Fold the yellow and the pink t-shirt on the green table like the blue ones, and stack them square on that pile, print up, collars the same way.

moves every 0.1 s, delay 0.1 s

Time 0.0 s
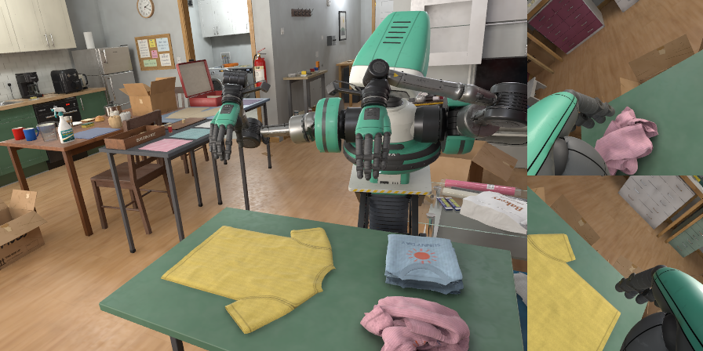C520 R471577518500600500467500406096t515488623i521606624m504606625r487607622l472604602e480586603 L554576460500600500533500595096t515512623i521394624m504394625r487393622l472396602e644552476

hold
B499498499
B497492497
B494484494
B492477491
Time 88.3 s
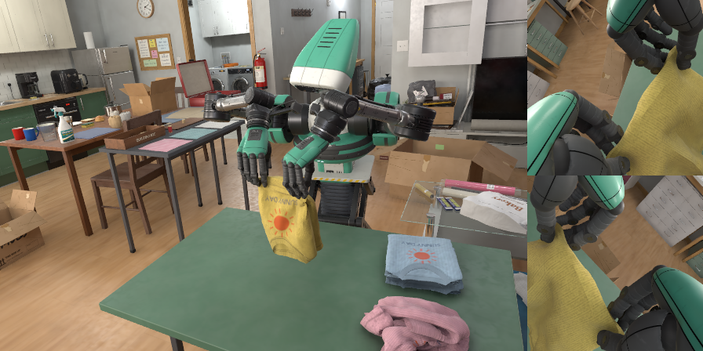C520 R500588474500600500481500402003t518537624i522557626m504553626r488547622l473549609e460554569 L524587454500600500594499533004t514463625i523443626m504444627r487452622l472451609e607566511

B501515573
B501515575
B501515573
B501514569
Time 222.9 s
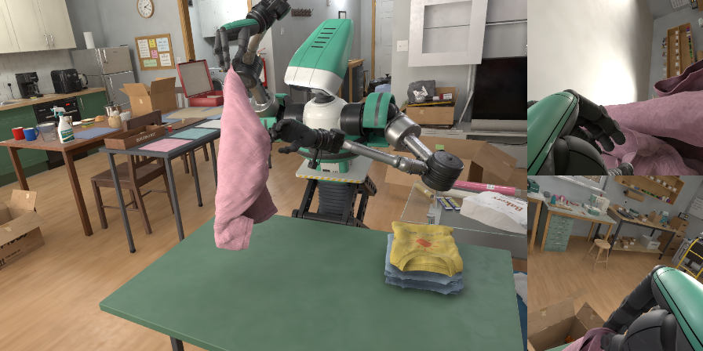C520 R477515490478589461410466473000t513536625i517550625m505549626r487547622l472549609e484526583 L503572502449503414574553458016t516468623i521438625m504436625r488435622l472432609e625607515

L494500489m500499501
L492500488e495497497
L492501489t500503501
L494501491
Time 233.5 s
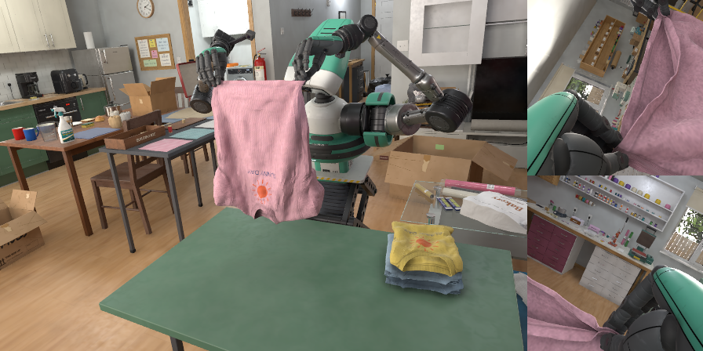C520 R465527528505583445466450421000t513536625i517550625m505549626r487547622l472549609e435553631 L522527497457575449588547495000t514459625i519446627m504453626r487453621l473451609e624560511

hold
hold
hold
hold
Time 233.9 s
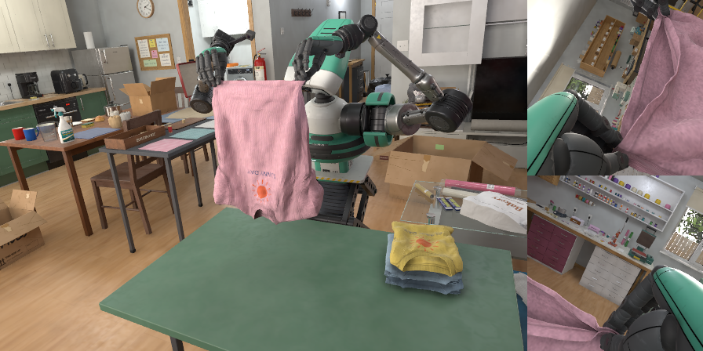C520 R465527528505583445466450421000t513536625i517550625m505549626r487547622l472549609e435553631 L522527497457575449588547495000t514459625i519446627m504453626r487453621l473451609e624560511

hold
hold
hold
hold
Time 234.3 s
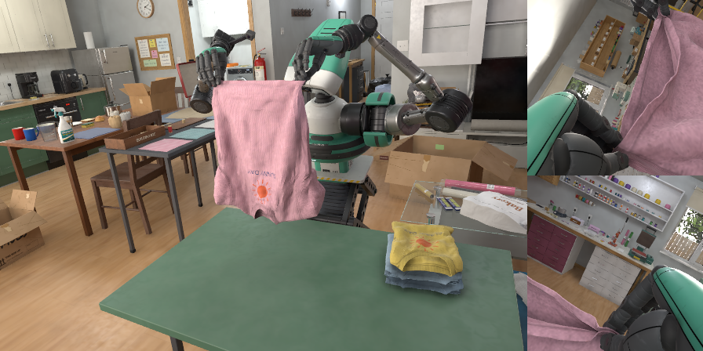C520 R465527528505583445466450421000t513536625i517550625m505549626r487547622l472549609e435553631 L522527497457575449588547495000t514459625i519446627m504453626r487453621l473451609e624560511

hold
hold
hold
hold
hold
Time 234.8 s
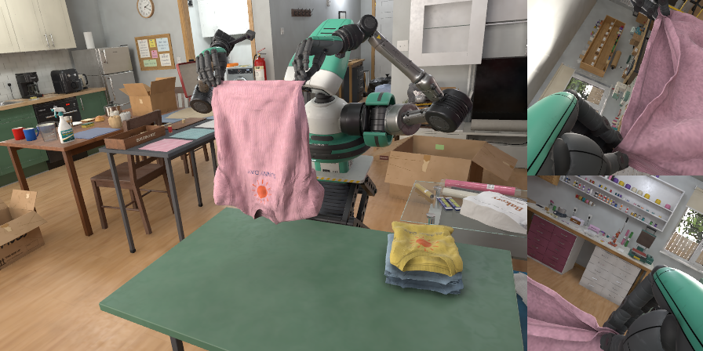C520 R465527528505583445466450421000t513536625i517550625m505549626r487547622l472549609e435553631 L522527497457575449588547495000t514459625i519446627m504453626r487453621l473451609e624560511

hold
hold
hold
R504501509501497501500 L505500509502500500500
R509502518501493503500 L511501518503501500500
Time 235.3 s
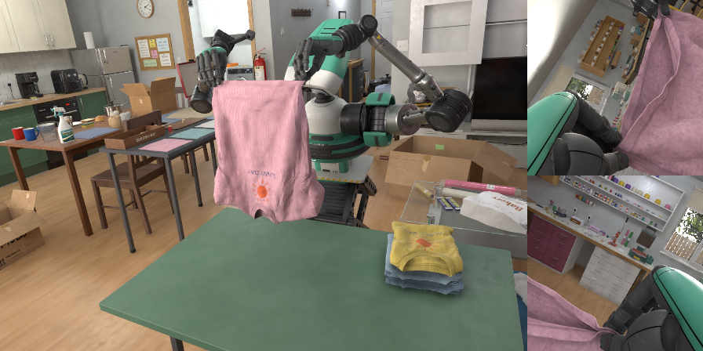C520 R465527528505584445466450420000t513536625i517550625m505549626r487547622l472549609e435553632 L522527497457575449588547495000t514459625i519446627m504453626r487453621l473451609e625560512

R513503527502491504500e499505519 L516502527504502500500e515499505
R516503533502489505500 L518504531505503500500e516500507
R517504535502488505500 L519504533506503500500e516501507
R517506534503488505500 L519506533506503499500e516502507
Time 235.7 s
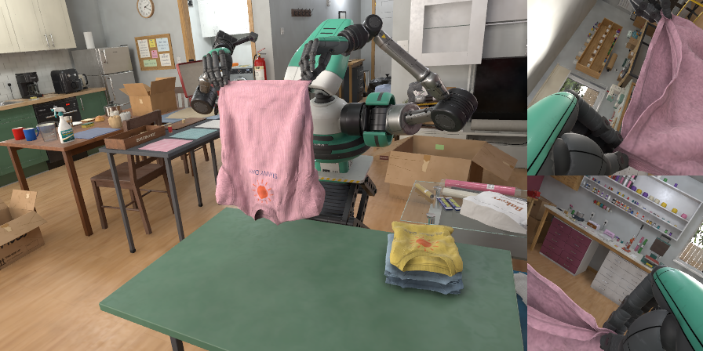C520 R471529540507585448481450416000t513536625i517550625m505549626r487547622l472549609e435557640 L529529509456578456588547495000t514459625i519446627m504453626r487453621l473451609e632561514

R517506533503488505500 L518506533506503499500
R517508534503488506500 L518507533507504499500
R517509534503489506500 L518508532508504498500
R517509533503489506500 L517508531508504496500
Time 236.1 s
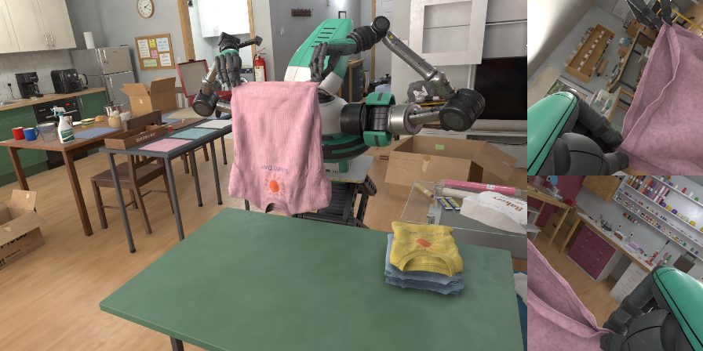C520 R478532554508588453500452412000t513536625i517550625m505548626r487547622l472549609e435561648 L537532523455582465588547495000t514459625i519446627m504453626r487453621l473451609e638562517

R517509532504488507500 L517509531509504495500
R517510532504488507500 L517510531509504495500
R518512532504489507500 L516512531509505495500
R517512531503489507500 L516512530509505495500e511502507
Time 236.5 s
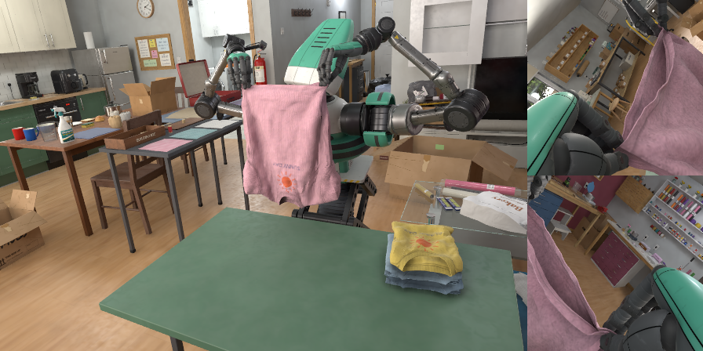C520 R486537568506590458519457411000t513536625i517550625m505548626r487547622l472549609e436564653 L545537537459588478591542495000t514459625i519446627m504453626r487453621l473451609e642563519

R513509524503491505500 L512509523507503496500
R508506516502494503500 L508506515505502498500
R504504507 L504503507
hold
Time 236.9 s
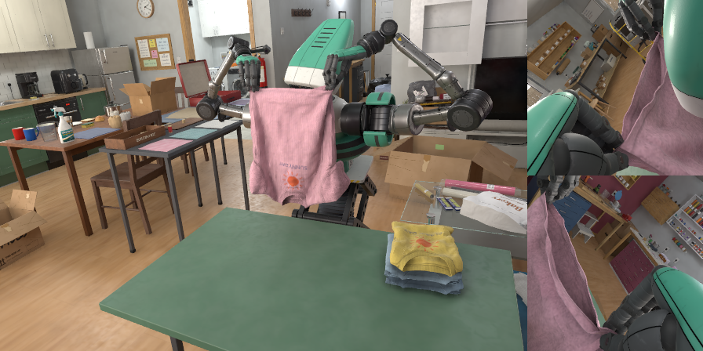C520 R491541577504592461531462413000t514536625i517550625m505548626r487547622l472549609e437566657 L549541546462592488592538495000t514459625i519446627m504453626r487453621l473451609e645563521

L500499500500500499500
R499499500501500500500
hold
L500500500
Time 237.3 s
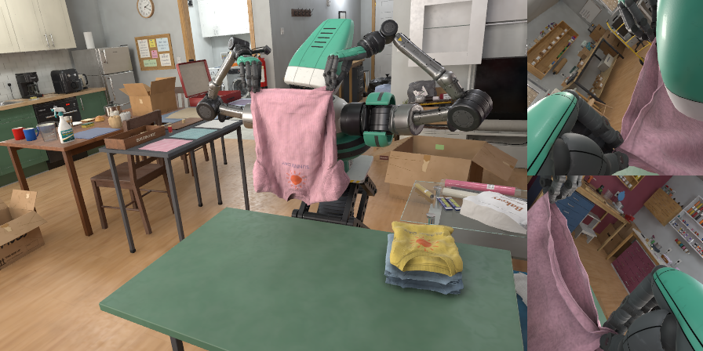C520 R491541577504592462532463413000t514536625i517550625m505548626r487547622l472549609e437566656 L549541546462592488593537495000t514459625i519446627m504453626r487453621l473451609e644563521

hold
hold
hold
hold
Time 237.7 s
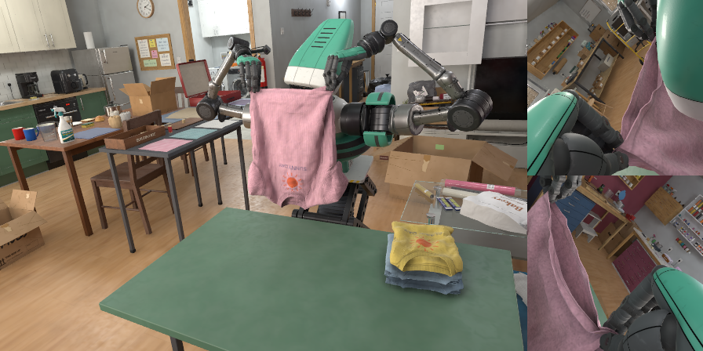C520 R491541577505592462531463413000t514536625i517550625m505548626r487547622l472549609e437566656 L549541546462592488593537495000t514459625i519446627m504453626r487453621l473451609e645563521

hold
hold
hold
hold
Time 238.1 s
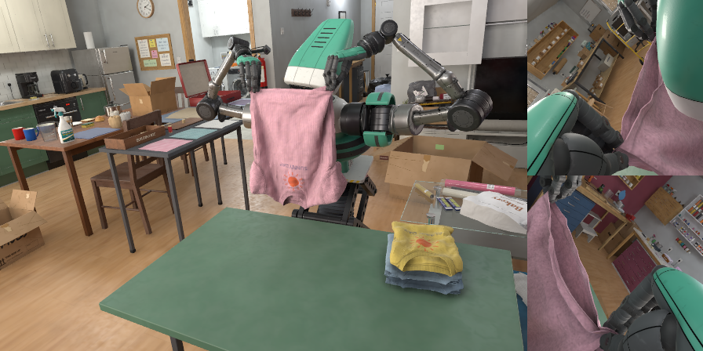C520 R491541577505592462531463413000t514536625i517550625m505548626r487547622l472549609e437566656 L549541546462592488593537495000t514459625i519446627m504453626r487453621l473451609e645563521

hold
hold
hold
hold
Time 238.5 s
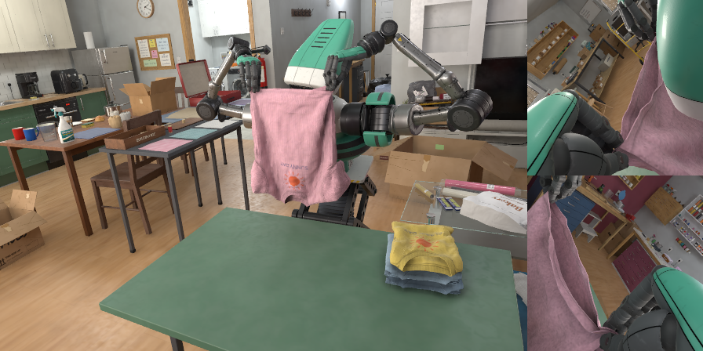C520 R491541577505592462531463413000t514536625i517550625m505548626r487547622l472549609e437566656 L549541546462592488593537495000t514459625i519446627m504453626r487453621l473451609e645563521

hold
hold
R497507494500501500500 L497507494
R493515486501503500500 L493515486499499499500
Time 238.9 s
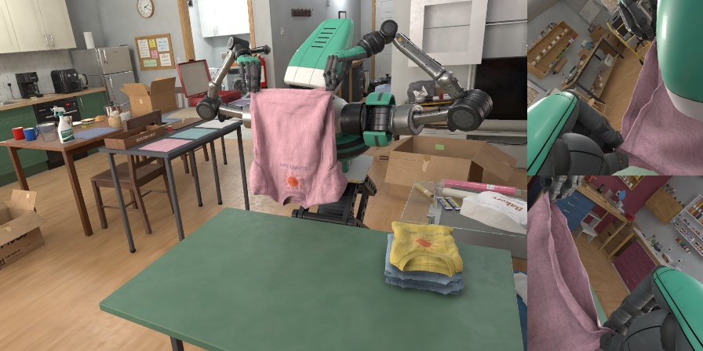C520 R491541577504592462531463413000t514536625i517550625m505548626r487547622l472549609e437566657 L549541546462592488593537495000t514459625i519446627m504453626r487453621l473451609e645564521

R489521478503505499500 L488521478498498497500
R487523473503506499500 L485524474497497497500
R485523470503507499500 L484524471498496497500
R484522469502507499500 L484522470499496498500
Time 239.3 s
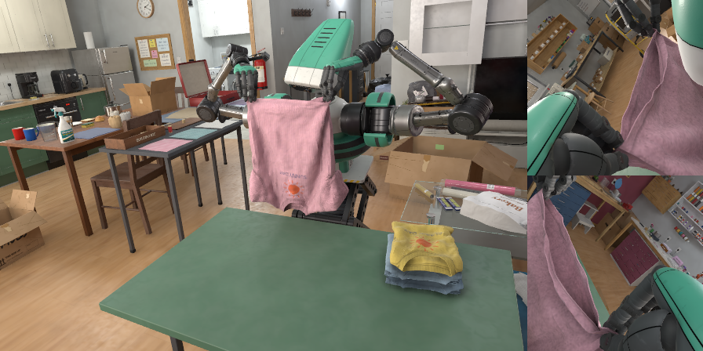C520 R485550567503594465524466409000t514536625i517550625m505548626r487547622l472549609e436568655 L544550536466593484594534497000t514459625i519446627m504453626r487453621l473451609e644567520

R484521469502508499500 L484520469500496499500e497506497
R484520469502508499500 L484520469500496498500e496505496
R484520469502508499500e498496489 L484521469499496498500
R484522469502507499500 L483523470499497498500
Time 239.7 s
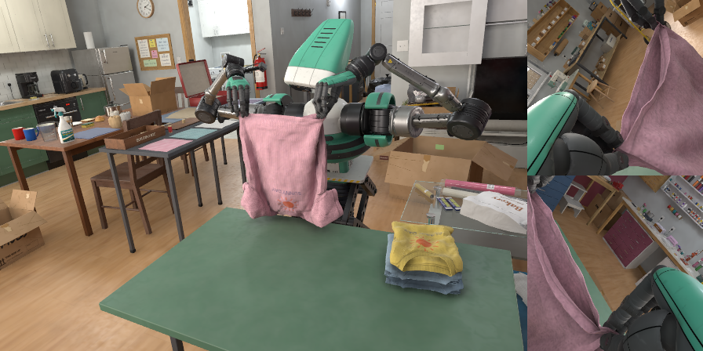C520 R478560554501595469513469406000t513536625i517550625m505548626r487547622l472549609e435567651 L537559523470594482595531502000t514459625i519446627m504453626r487453621l473451609e642570518

R485522470502506500500 L484524471500497498500
R485524470502506500500 L485524471500497498500
R485524470501506499500 L485524471500496498500
R485525471502506499500 L485525472500497498500
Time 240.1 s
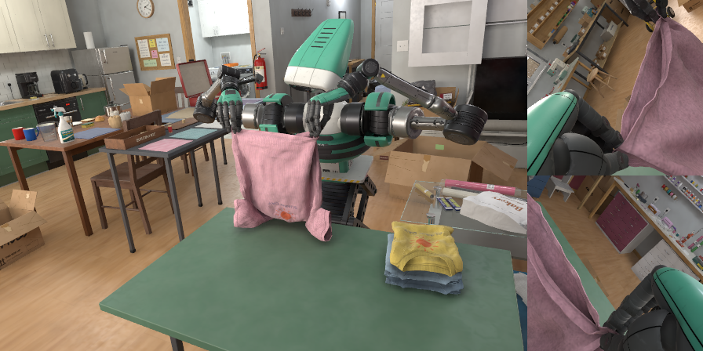C520 R472570541500596472505472404000t513535625i517550625m505548626r487547622l472549609e433567644 L530569510474595481596528506000t514459625i519446627m504453626r487453621l473451609e638574515

R485525471502506499500 L485525473500497498500
R485525471502506499500 L485526472500497498500
R485525471501505500500 L485526472499497498500
R485526472501505500500 L486526472499497498500e487506494
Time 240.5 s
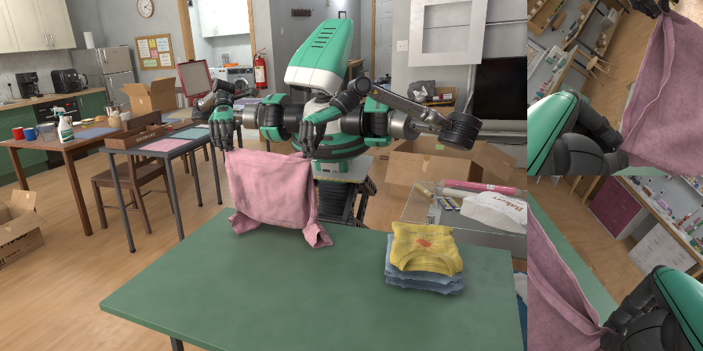C520 R465581529499597476496476403000t513535625i517550625m505548626r487547622l472549609e432568636 L523581498478596481596524511000t514459625i519446627m504453626r487453621l473451609e632578512

R485526472501505500500e499501483 L486526472500497498500e489504495
R485525473501504500500e500500483 L486526472500497498500e488506495
R485525473500504500500 L486526473500497498500
R485527473500504500500 L486527473500497498500
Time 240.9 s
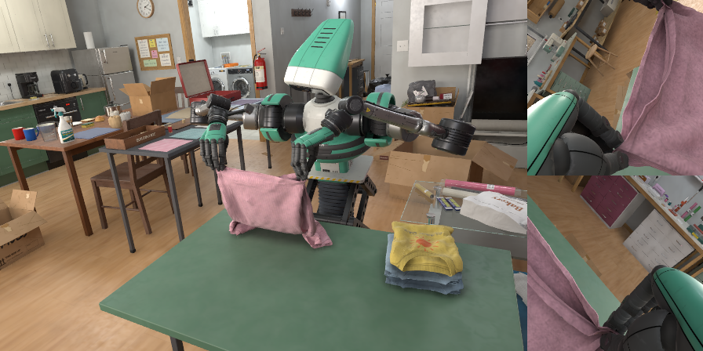C520 R459592517498597478490478403000t513535625i517550625m505548626r487547622l472549609e431569629 L517592486482596480597521515000t514459625i519446627m504453626r487453621l473451609e627580510

R485527472500504500500 L486527473500497498500
R485527472501504500500 L486527473500497499500
R486526473501504500500 L487528473500497499500
R486526474500503500500 L487527474499497498500
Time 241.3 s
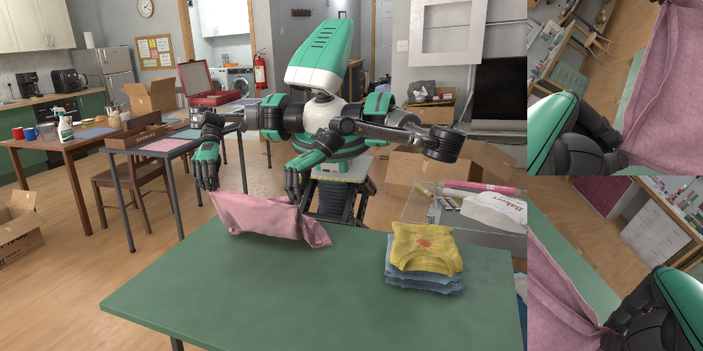C520 R452604505497598480485479403000t513535625i517550625m505548626r487547622l472549609e432572619 L511604474485597480596518519000t514459625i519446627m504453626r487453621l473451609e619584508

R486527474500503500500e504505479 L487527474
R485528474500503500500e505505478 L486528474500497500500
R486527474e506506476 L487529475500497500500
R486528474500502501500 L487529475500497500500i500517493
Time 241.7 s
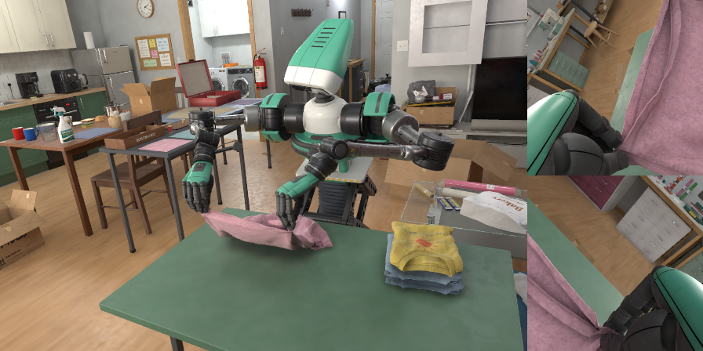C520 R446616494497598481481480404000t513535625i517550625m505548626r487547622l472549609e434574609 L505616463488597480596517523000t514459625i519446627m504453626r487453621l473451609e610588507

R486528474500503501500 L487528474499497500500
R486528474500503500500 L488529475499497499500
R486528474500503500500 L488529475500497499500
R486528474 L487528475500497500500e472506502
